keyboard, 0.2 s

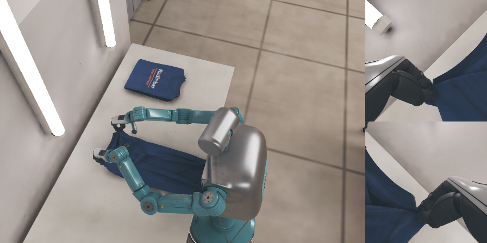R -302 1631 1052, -17 98 4, -96 -18 21, 0, tips 14 35 124, 22 49 125, 6 50 125. L -368 1632 854, -17 98 6, 92 18 -34, 0, tips 15 -36 125, 22 -49 125, 3 -46 124. Base. Camera 1726, 3 83 56, 100 -4 0

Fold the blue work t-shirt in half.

R> d12 r9 s5 j3 L> d13 r10 s4 i1 j3
